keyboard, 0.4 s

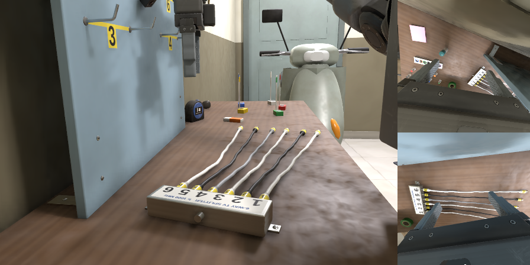R -12 23 641, 0 100 0, 6 0 100, 110. L -193 -80 275, 0 100 0, 6 0 100, 110. Camera 208, -1 22 97, 100 3 0

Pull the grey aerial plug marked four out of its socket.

R> d8 f4 s17 q6 x40
